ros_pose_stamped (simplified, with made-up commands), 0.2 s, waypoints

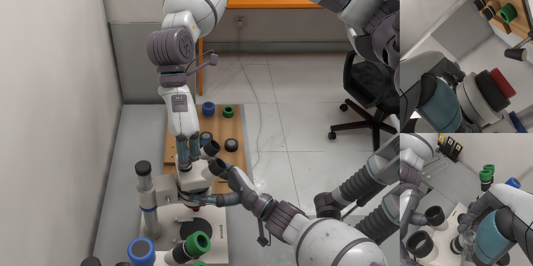R 646 219 1187, 1 0 -100, -10 99 0, 21, tips 11 35 152, 35 72 154, 9 81 155. L 622 214 1067, 99 -5 10, 5 100 0, 81, tips 22 -7 153, 33 -109 155, 9 -109 155. Base. Camera 618 868 1893, 0 -71 -70, -100 1 0
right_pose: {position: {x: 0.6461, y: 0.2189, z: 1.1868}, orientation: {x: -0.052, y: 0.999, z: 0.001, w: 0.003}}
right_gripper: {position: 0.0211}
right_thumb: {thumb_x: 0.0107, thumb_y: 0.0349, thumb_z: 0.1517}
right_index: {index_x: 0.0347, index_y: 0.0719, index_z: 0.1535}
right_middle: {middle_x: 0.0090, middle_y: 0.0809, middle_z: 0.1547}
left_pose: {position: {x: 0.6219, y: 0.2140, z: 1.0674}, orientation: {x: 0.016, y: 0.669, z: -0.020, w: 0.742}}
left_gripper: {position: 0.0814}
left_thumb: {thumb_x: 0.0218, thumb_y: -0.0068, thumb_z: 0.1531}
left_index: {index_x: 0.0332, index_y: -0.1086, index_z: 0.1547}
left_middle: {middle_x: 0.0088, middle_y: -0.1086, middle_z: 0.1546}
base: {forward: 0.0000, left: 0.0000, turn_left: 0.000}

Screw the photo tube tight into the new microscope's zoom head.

right_pose: {position: {x: 0.6479, y: 0.2184, z: 1.1878}, orientation: {x: -0.047, y: 0.999, z: 0.001, w: 0.008}}
right_gripper: {position: 0.0066}
right_thumb: {thumb_x: 0.0232, thumb_y: 0.0529, thumb_z: 0.1477}
right_index: {index_x: 0.0327, index_y: 0.0664, index_z: 0.1515}
right_middle: {middle_x: 0.0085, middle_y: 0.0699, middle_z: 0.1507}
left_pose: {position: {x: 0.6213, y: 0.2144, z: 1.0662}, orientation: {x: 0.011, y: 0.670, z: -0.014, w: 0.742}}
left_gripper: {position: 0.0667}
left_thumb: {thumb_x: 0.0210, thumb_y: -0.0349, thumb_z: 0.1511}
left_index: {index_x: 0.0331, index_y: -0.0964, index_z: 0.1547}
left_middle: {middle_x: 0.0095, middle_y: -0.0967, middle_z: 0.1536}
base: {forward: 0.0000, left: 0.0001, turn_left: 0.000}
